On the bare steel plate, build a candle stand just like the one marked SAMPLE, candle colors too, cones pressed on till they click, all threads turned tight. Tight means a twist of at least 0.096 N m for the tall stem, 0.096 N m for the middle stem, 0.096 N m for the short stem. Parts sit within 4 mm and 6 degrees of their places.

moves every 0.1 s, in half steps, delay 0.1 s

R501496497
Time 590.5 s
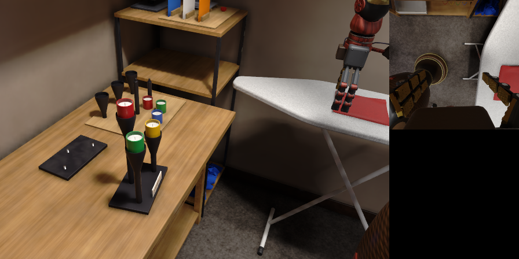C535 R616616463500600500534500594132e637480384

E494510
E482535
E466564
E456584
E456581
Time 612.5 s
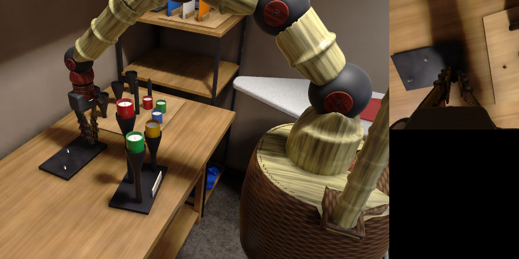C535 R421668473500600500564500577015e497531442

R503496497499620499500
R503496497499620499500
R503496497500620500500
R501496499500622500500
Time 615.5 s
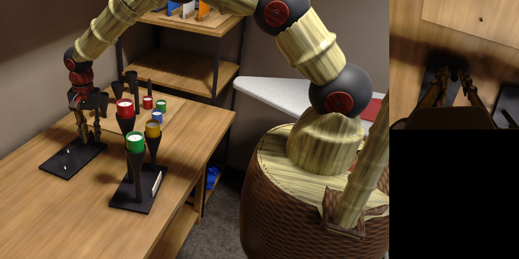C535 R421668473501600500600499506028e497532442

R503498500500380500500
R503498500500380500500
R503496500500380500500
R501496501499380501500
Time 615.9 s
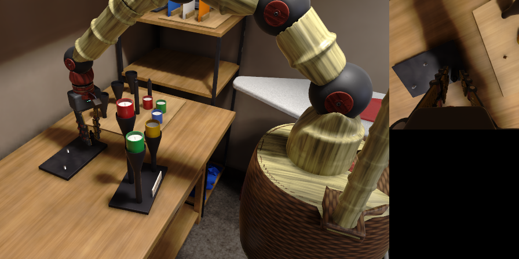C535 R421668473501600500563500578028e497532442

R501496501499380501500
R503496500500380503500
R503496500501380501500
R503496500501378501500
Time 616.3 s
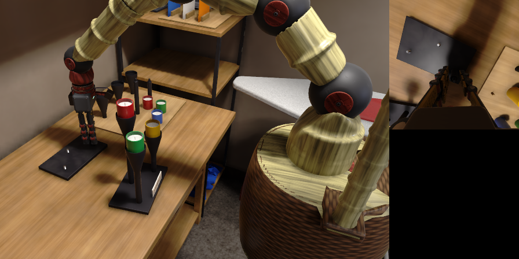C535 R421668473500600499475501597028e497531442

R503498500500378500500
R503498500500380500500
R503496500500380500500
R503496500500380500500
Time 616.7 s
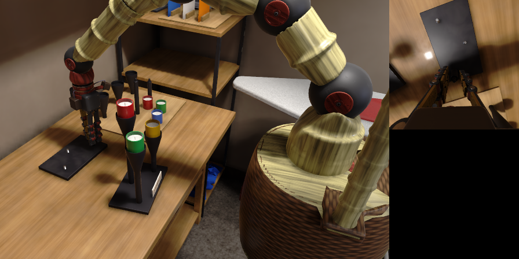C535 R421668473501600500416501555028e497532442

R503496500499380501500
R503496500499380501500
R501496501500386503480
R503496500501420501500
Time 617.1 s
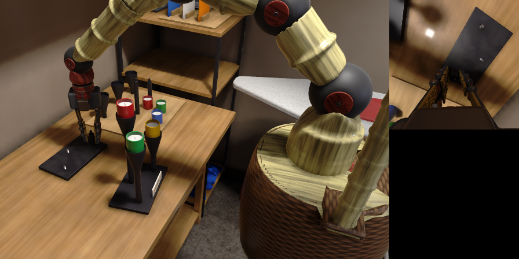C535 R421668473501600499403501475028e497532442

R503498500500460500500
R503496500500486500500
hold
hold
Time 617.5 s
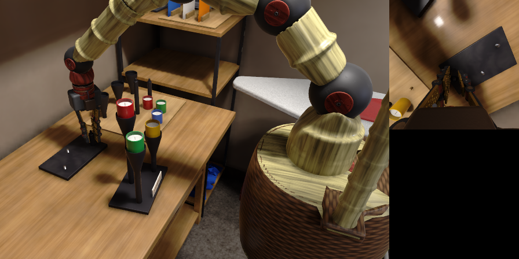C535 R421668473501600500419500441017e497532442

hold
hold
R503496500500546500500
R503496500500594500500
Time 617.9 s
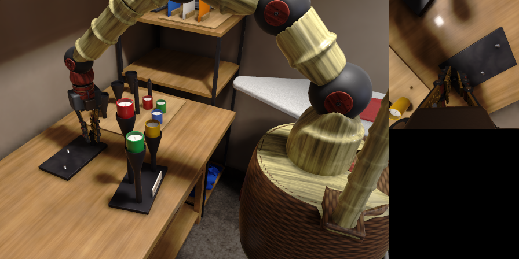C535 R421668473500600500419500441015e497532442

R503496500500620500500
R503496500500620500500
R503496500499620499500
R503496500499620499500
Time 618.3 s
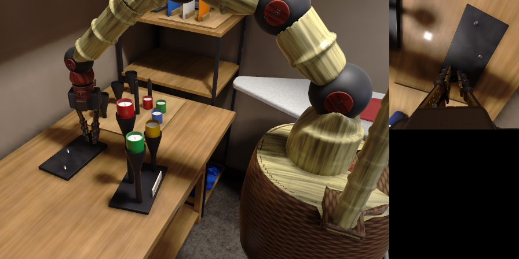C535 R421668473500600500400500508015e497532442

R503496500500620500500
R503496500500620500500
R503496500499620499500
R503496500499620499500
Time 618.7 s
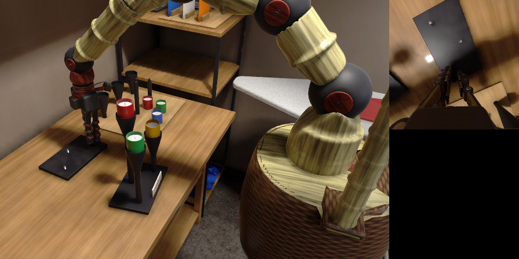C535 R421668473500600500439500579015e497532442

R504496499499620499500
R504494499499620499500
R504494499499622499500
R501494499499622499500
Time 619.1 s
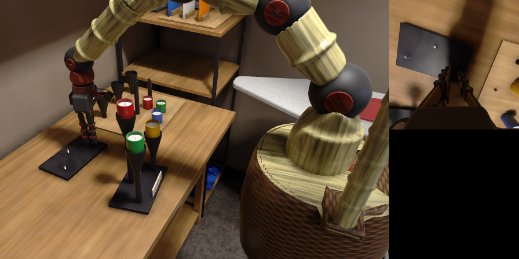C535 R421668473500600500527500596015e497532442

R501494499499620499500
R501494499500620500500
R501494499500620500500
R501494499500620500500
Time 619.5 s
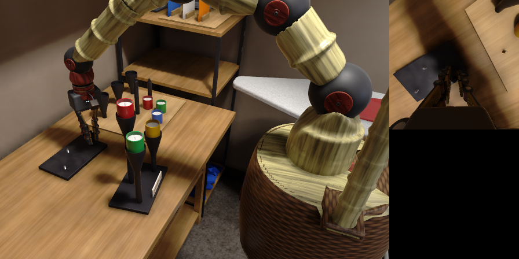C535 R421668473501600500584499554015e497532442

R501494499500620500500
R501494499500620500500
R501494499500622500500
R501494499500622500500
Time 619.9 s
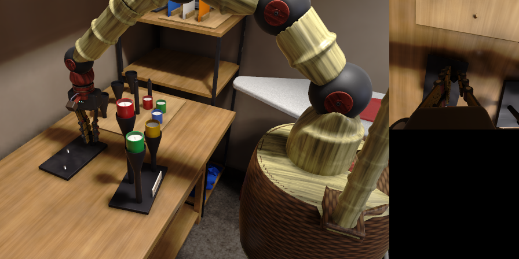C535 R421668473501600500597499474015e497532442

R501494499500620500500
R501494499500620500500
R501494499500620500500
R503494500500614500513
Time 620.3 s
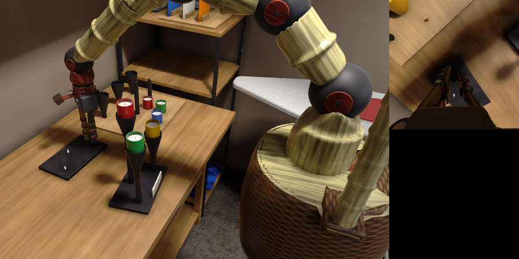C535 R421668473500600500545500411015e497532442

R501494501500580500500
R501494501500542500500
hold
hold
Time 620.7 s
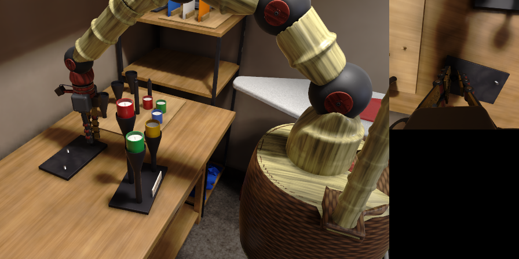C535 R421668473500600500489500401020e497531442

R503498500499500499500
Re487506504
hold
hold
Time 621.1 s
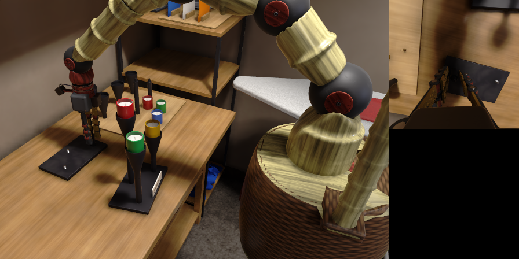C535 R421668473501600500488500401028e497532442

R503496500
hold
hold
hold
R503496500500454503500
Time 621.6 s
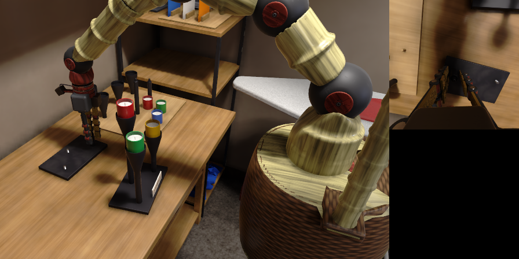C535 R421668473501600500488500401028e497531442

R503496500500408503500
R503496500500382500500
R503498500500380500500
R503498500500380500500
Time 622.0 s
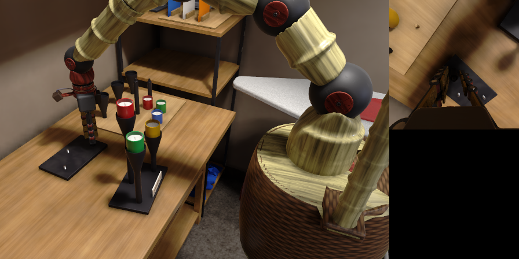C535 R421668473501600500546499411028e497531442

R503496500500380500500
R503496500500380500500
R503496500499378501500
R503496500499380501500
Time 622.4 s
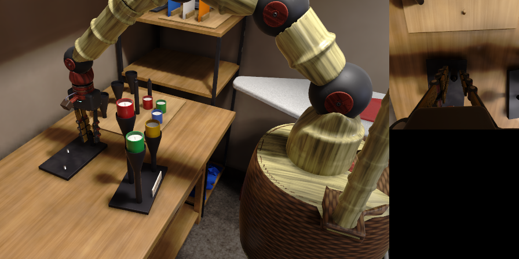C535 R421668473501600500597499475028e497531442

R501496501500380500500
R501498501500380500500
R503498500500380500500
R503496500499380501500
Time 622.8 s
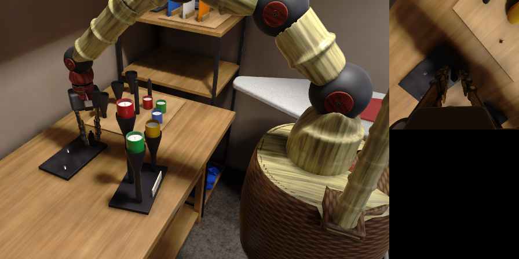C535 R421668473501600500578500563028e497532442

R503494500500380503500
R503496500500380503500
R503498500500380500500
R503498500500380500500
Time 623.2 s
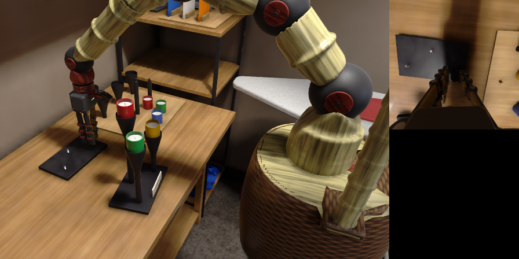C535 R421668473500600500516501599028e497531442

R501496501500378500500
R501496501501378501500
R503496500501380501500
R503496500500380500500
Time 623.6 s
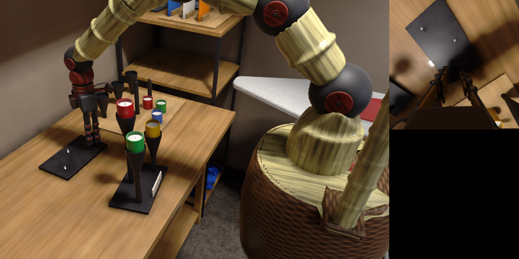C535 R421668473500600500430500571028e497531442

R503496500500380500500
R501496501499380501500
R503498500499380501500
R503496500500380500500
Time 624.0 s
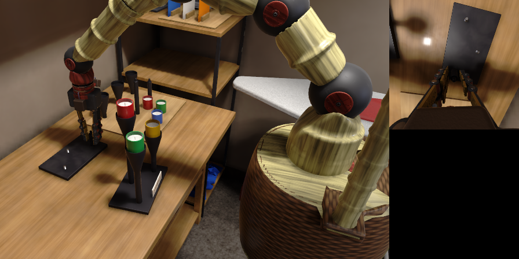C535 R421668473501600499400501506028e497531442

R503496500501386501479
R501496499500420503500
R503496500499458501500
hold
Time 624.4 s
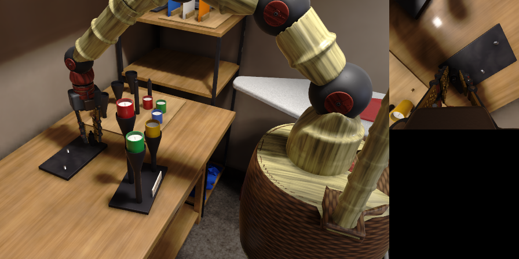C535 R421668473500600500418500443028e497531442

hold
hold
hold
hold
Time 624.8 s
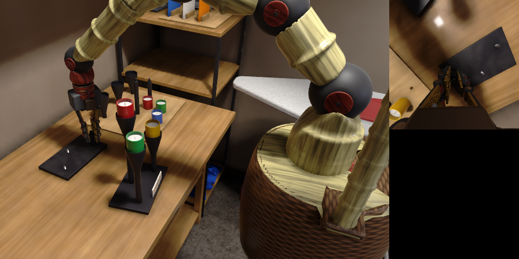C535 R421668473500600499419500441016e497531442

hold
hold
R503496500500546500500
R503496500501592499500
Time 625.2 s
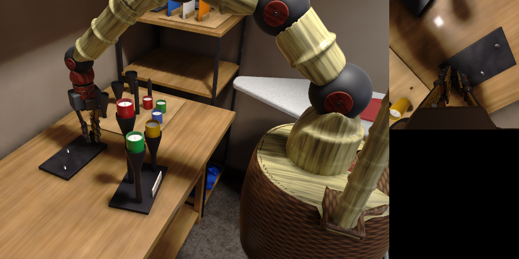C535 R421668473500600499418500442015e497531442

R503496500501618499500
R503496500500620500500
R503496500500620500500
R503496500499620499500
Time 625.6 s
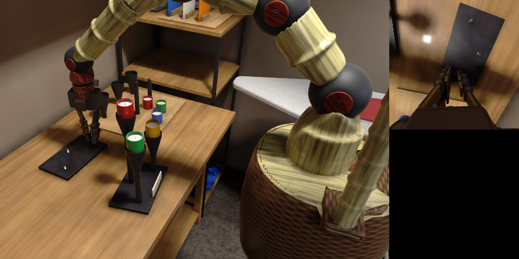C535 R421668473500600500402500518015e497531442

R503496500499620499500
R503496500499620499500
R503496500499620499500
R504496499499620499500
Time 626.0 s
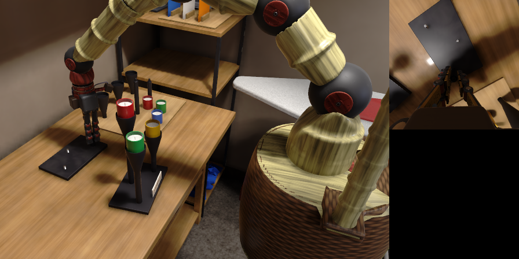C535 R421668473500600500456500590015e497531442

R504496499499622499500
R504496499499622499500
R504496499499620499500
R504496499499620499500
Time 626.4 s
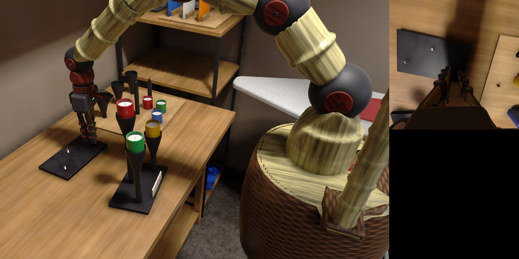C535 R421668473500600500528500596015e497531442

R503496497499620499500
R503496497499620499500
R501496499499620499500
R501494499500622500500
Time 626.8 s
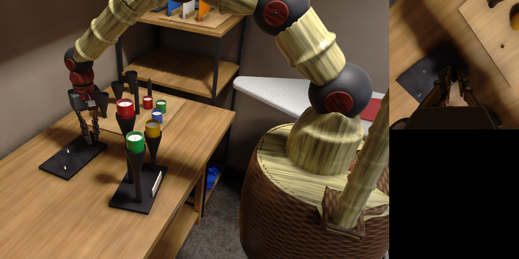C535 R421668473501600500594499535015e497532442

R501494499500622500500
R501494499500620500500
R501494499500620500500
R501494499500620500500
